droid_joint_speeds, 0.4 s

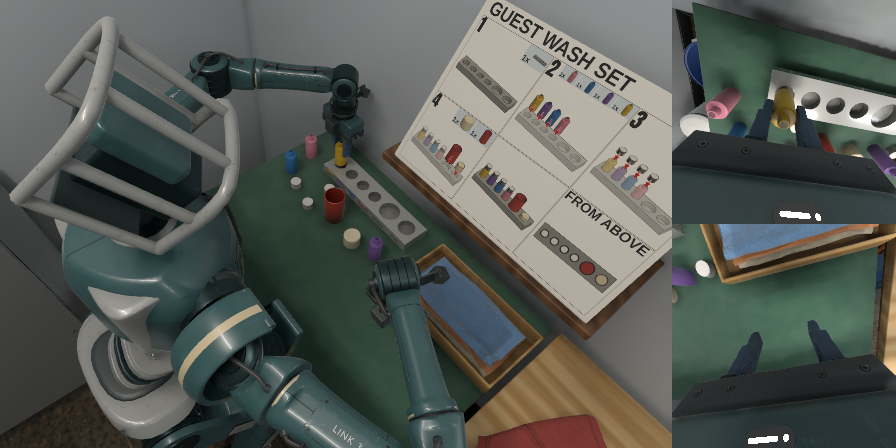R joints 116 78 -110 140 -91 85 -119, 327 -275 132, 17 0 -99, 0 -100 0, 64. L joints 89 31 -90 73 90 -88 41, 563 185 87, 0 -1 -100, -1 -100 1, 30. Torso joints 282. Base. Camera -4 -470 939, 38 44 -81, 79 -61 4

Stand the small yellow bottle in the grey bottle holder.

[0.00, 0.00, 0.00, 0.00, 0.00, 0.00, 0.00, 0.42, -0.03, -0.01, -0.01, 0.00, -0.02, 0.03, 0.00, 0.77, 0.000, 0.000, 0.000, 0.000]
